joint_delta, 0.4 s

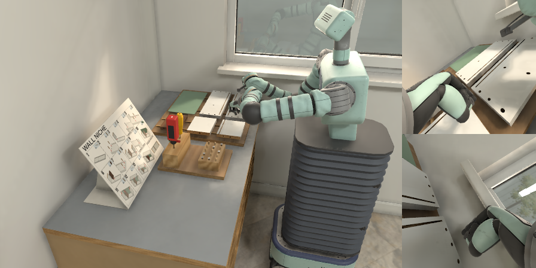R joints 25 19 -1 105 1 -126 94, 485 -430 87, 0 -47 -88, 41 -80 43, 0, tips 18 37 67, 15 40 105, 5 37 63. L joints 82 27 -82 98 51 -67 114, 490 -105 79, 0 -32 -95, -96 25 -8, 0, tips 18 -37 68, 14 -40 104, 5 -36 62. Torso joints 236. Base. Camera 265 1438 912, 22 -82 -52, -97 -25 -2

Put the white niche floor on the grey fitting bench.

R493501496494496513505500t500500500i500500500m500500500 Lt500499500i500500500m500500501 B500500500
